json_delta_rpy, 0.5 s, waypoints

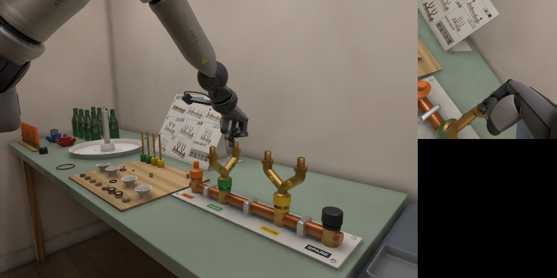R 542 -301 153, 0 0 -100, 100 9 0, 0, tips 17 37 68, 15 37 103, 5 37 62, -8 34 56. Base. Camera -16 -775 318, 69 70 -20, 71 -71 -1

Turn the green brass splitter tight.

{"arm": {"position": {"x": -27.0, "y": -47.2, "z": -0.5}, "rotation": {"roll": -0.1, "pitch": -0.1, "yaw": -0.1}, "thumb": {"thumb_x": 0.0, "thumb_y": 0.7, "thumb_z": 0.2}, "index": {"index_x": -1.2, "index_y": 4.8, "index_z": 1.3}, "middle": {"middle_x": -0.4, "middle_y": -0.5, "middle_z": 0.6}, "ring": {"ring_x": -0.3, "ring_y": 0.2, "ring_z": -0.5}}, "base": {"forward": 0.0, "left": -0.1, "turn_left": 0.0}}
